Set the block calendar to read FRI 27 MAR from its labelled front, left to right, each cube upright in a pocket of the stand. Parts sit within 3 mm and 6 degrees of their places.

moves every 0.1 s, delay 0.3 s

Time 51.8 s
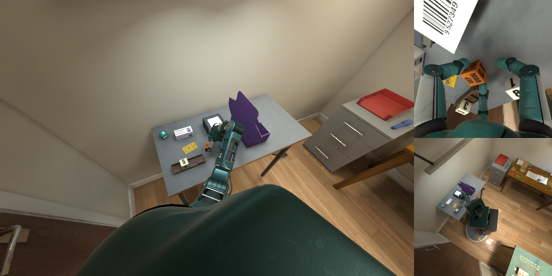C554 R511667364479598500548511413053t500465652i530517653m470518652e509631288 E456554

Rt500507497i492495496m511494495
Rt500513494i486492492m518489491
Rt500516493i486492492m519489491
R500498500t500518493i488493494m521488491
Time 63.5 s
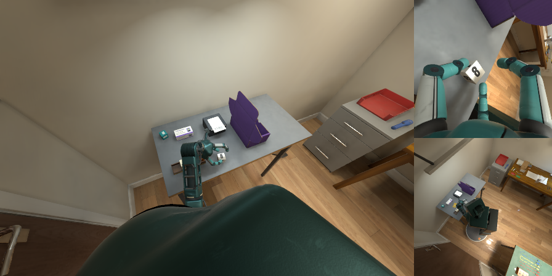C554 R521661345576564513547461420062t500461653i534519652m466520652e491644263 E456554

R501502500
R500501500
hold
hold
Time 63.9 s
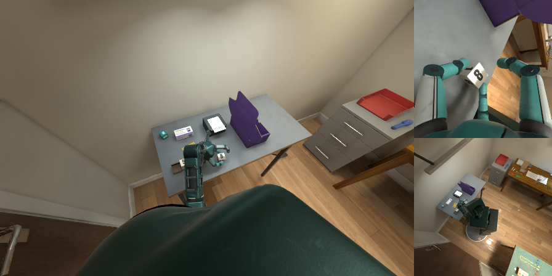C554 R522664345575564513547462420062t500461653i534519652m466520652e491644262 E456554

Rt500506500i495497500m505497500
Rt500512500i490494500m510495500
Rt500512500i490494500m510494500
Rt500512500i490494500m510494500
Rt500503499i497498499m504498499
Rt500508496i492495496m512493495
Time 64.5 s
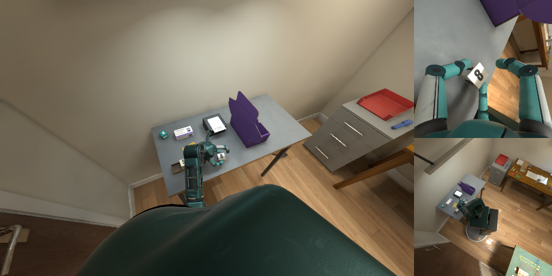C554 R522664345575564514547462420047t500469653i528516653m471516653e491644262 E456554

Rt500514493i486492492m520489490
Rt500517493i485491492m521488490
R500498500t500519493i488493494m522487490
R500494500t500518493i495497498
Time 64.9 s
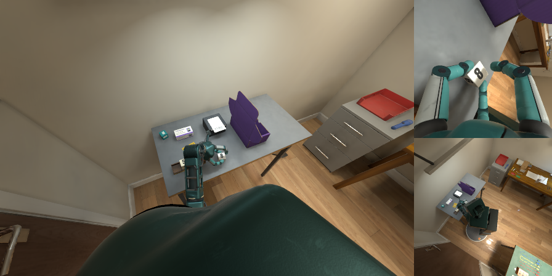C554 R522664345575564514547462420038t500471653i519511650m473515653e491644262 E456554

R500489500
R500486500
R495482500500499500500
R485477500499498500500
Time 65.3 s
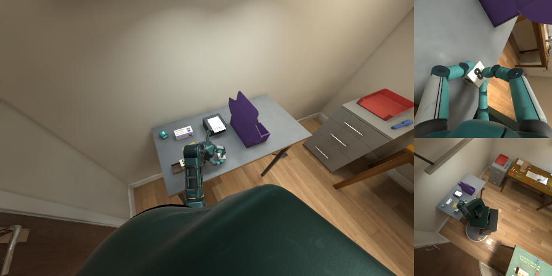C554 R522663345575564514547462420026t500472652i505503644m474515652e491644263 E456554

R471474498499496499500
R457473496498494499500
R447476492499493500500
R443482489499493500500
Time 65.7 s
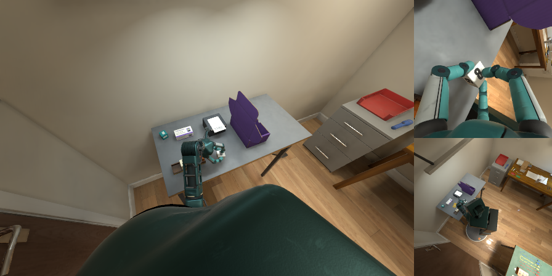C554 R518654345575564515549461422027t500472652i506503644m474515652e489643266 E456554

R447491487500493500500
R455499487501494501500
R466505489501495501500
R477508493
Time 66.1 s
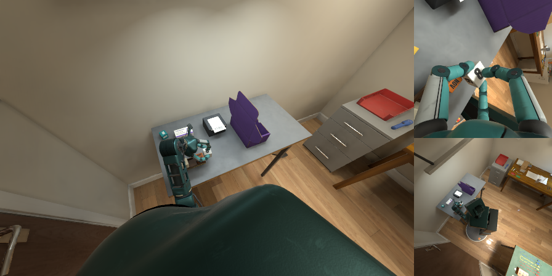C554 R496645342574564522557460428027t500472652i506503644m474515652e482642267 E456554

R486508495500498500500
R493507498
R497504499
R499501500500500501500
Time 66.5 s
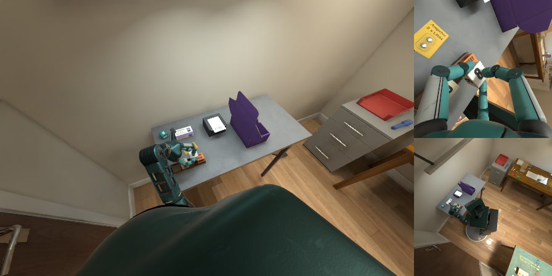C554 R483647338572564527561461431027t500472652i506503644m474515652e480643264 E456554

R500500500
hold
hold
hold
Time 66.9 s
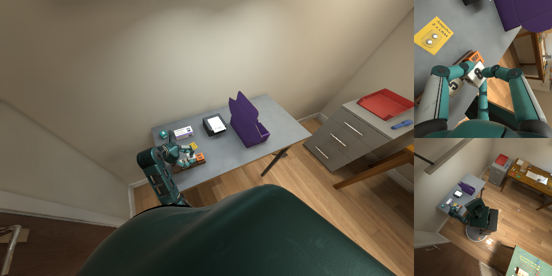C554 R482649337571564528562462432027t500472652i506503644m474515652e480643263 E456554

R500501501500501502500
R500503503500502503500
R500512503500501503500
R500521501
R500522500
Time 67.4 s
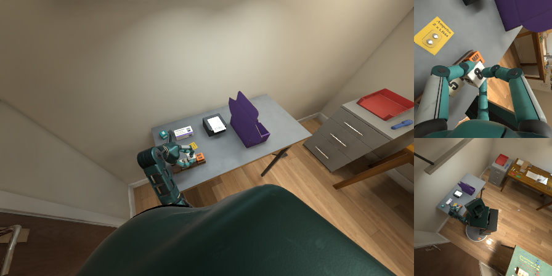C554 R482649338570566528562463431027t500472652i506503644m474515652e480643264 E456554

R500516500
R499511500
R499510501
R500507501
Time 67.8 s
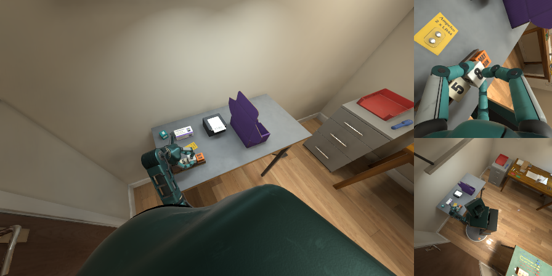C554 R482657338569567527562464431027t500472652i506503644m474515652e482644260 E456554

R500505500
R499505500
R499505500
hold
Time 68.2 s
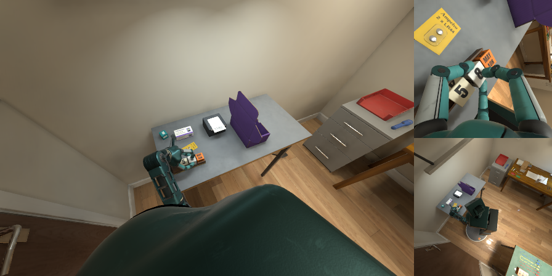C554 R482660339569567527562464431026t500472652i506503644m474515652e483644260 E456554

hold
hold
R498502499
R498500499500500499500
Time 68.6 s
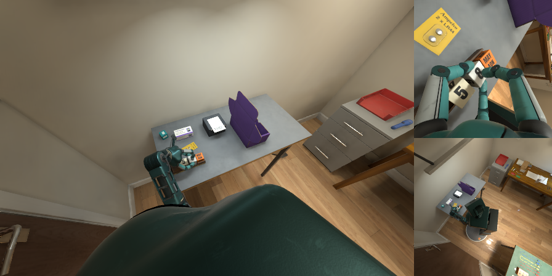C554 R482660339569567528562464431026t500472652i506503644m474515652e483644260 E456554

R497499498503500493500
R497500497505500487500
R498500497504500489500
R499502499
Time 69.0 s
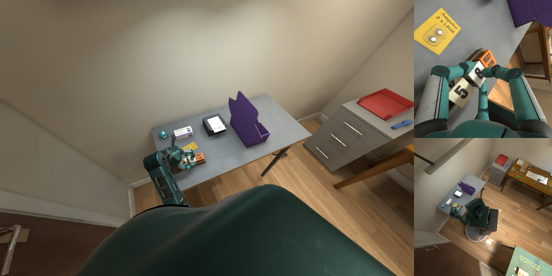C554 R481660338571564528561463430026t500472652i506503644m474515652e483644259 E456554

R501504500
R501507500
R500508500
R499507499
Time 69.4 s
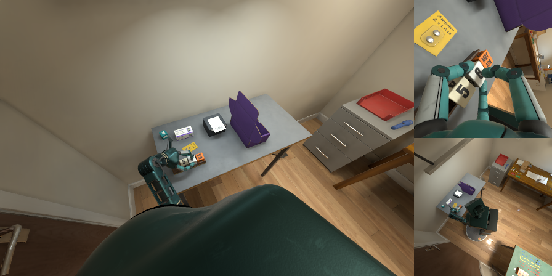C554 R481660338577556531557460429026t500472652i506503644m474515652e482644258 E456554

R499507499
hold
R499507500
hold
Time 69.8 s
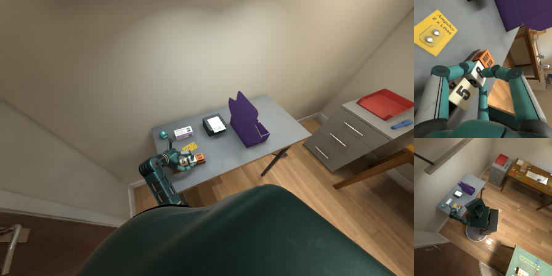C554 R481661339577555531557460428026t500472652i506503644m474515652e483644258 E456554

R499507499
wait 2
R499503499
R499499499499500499500
R498492500501500495500
R497485499504501489500
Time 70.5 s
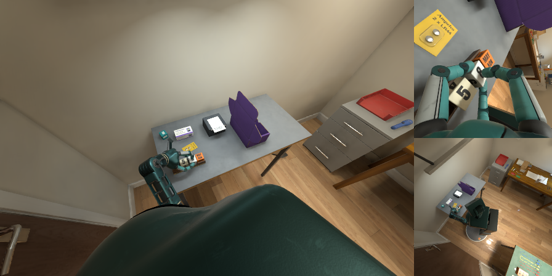C554 R481661338577555531557460429026t500472652i506503644m474515652e482644258 E456554

R497480499506501486500m523488489
R497481499505501487500
R499488499503500492500
hold
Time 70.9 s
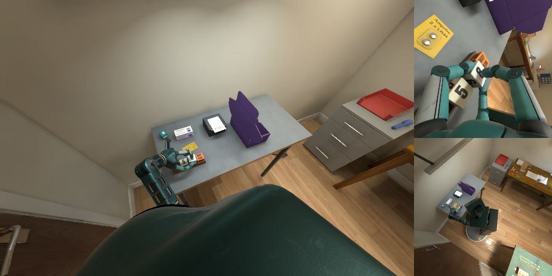C554 R481655338584543533551456426026t500472652i506503644m474515652e481644258 E456554

R500499500
hold
R500500500
hold
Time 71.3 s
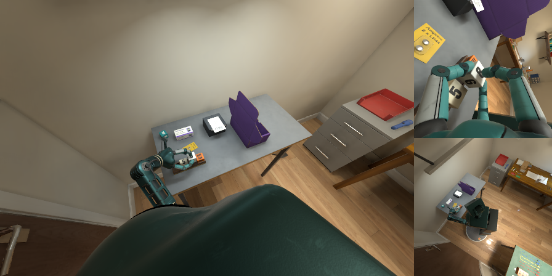C554 R480652338587537534548455425026t500472652i506503644m474515652e480644258 E456554

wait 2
R501503500
R502506499500499500500
R501509499
R500512500
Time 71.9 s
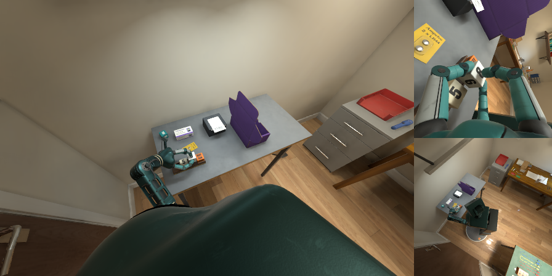C554 R480652338587537534548455425026t500472652i506503644m474515652e480644258 E456554

R500513500
R500513500
R500511501
R500510501
